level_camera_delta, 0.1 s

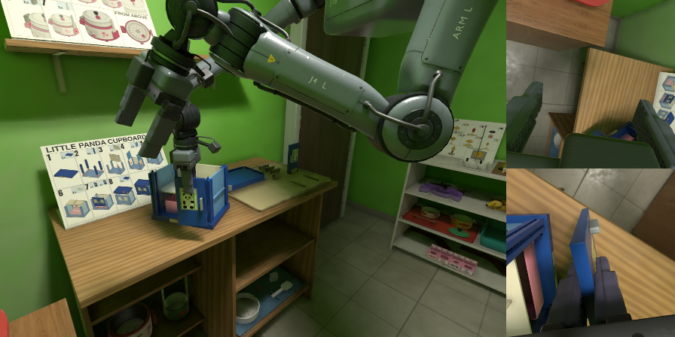R -183 310 706, 1 100 0, -10 0 -99, 14. L -193 90 429, -51 86 0, -63 -37 68, 94. Base. Camera 500, 1 33 94, 100 -2 0

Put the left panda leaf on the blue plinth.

R442501492500508501487 L500500500 B500500500
